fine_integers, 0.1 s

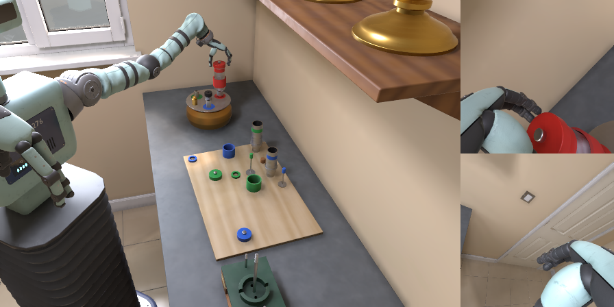R 496 -261 632, 0 0 -100, 100 0 0, 81, tips 13 -10 103, 18 89 104, 3 90 105. L 192 861 273, 0 0 -100, -77 -64 0, 66, tips 12 1 104, 20 -78 105, 5 -78 105. Base. Camera 841 -446 920, -33 71 -62, 91 42 0
49633,-26084,63211,22206,22185,1,8060,1260,-1033,10330,1784,8897,10428,338,8962,10529,19244,86056,27256,28479,-13261,14,6612,1240,102,10421,1977,-7788,10522,465,-7753,10523,0,0,0

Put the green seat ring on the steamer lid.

49647,-26066,63204,22214,22194,12,8060,1258,-1031,10331,1784,8896,10429,337,8961,10529,19359,85983,28447,28487,-13263,10,6543,1214,-20,10421,1977,-7802,10519,473,-7773,10520,0,-6,-3
